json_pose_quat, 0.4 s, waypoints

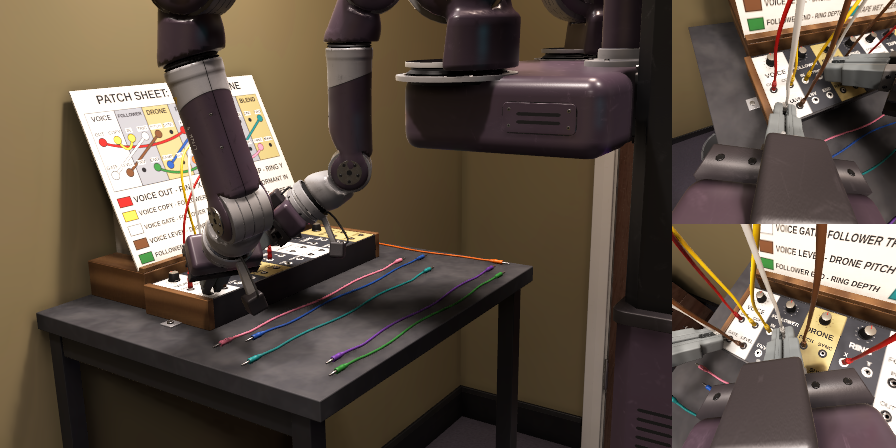R 490 98 75, 67 43 -60, 54 -84 0, 6. L 448 203 68, 68 -39 -62, -49 -87 1, 6. Base. Camera -342 953 409, 58 -78 -24, -80 -59 -3
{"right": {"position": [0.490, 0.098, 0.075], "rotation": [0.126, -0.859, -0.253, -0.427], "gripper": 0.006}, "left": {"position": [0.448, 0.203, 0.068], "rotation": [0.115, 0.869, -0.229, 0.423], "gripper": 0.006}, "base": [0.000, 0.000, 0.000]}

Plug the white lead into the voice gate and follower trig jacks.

{"right": {"position": [0.490, 0.100, 0.071], "rotation": [0.127, -0.858, -0.252, -0.430], "gripper": 0.000}, "left": {"rotation": [0.114, 0.870, -0.229, 0.423], "gripper": 0.000}}
